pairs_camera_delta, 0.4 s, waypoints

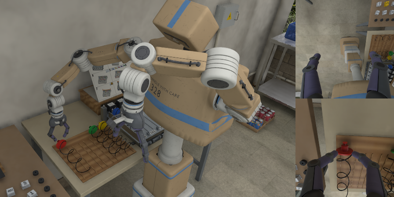R -474 207 1482, -9 83 55, 73 -32 61, 36, tips 0 -26 146, 0 26 147. L -56 149 875, -9 83 55, -69 -45 57, 126, tips 0 75 146, 0 -74 147. Base. Camera 1105, 9 -83 -55

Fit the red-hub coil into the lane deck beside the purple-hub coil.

R: position x=-6 y=+29 z=+22 grip=+1 thumb thumb_x=+0 thumb_y=+0 thumb_z=+0 index index_x=+0 index_y=+0 index_z=+0 | L: position x=+0 y=+0 z=+0
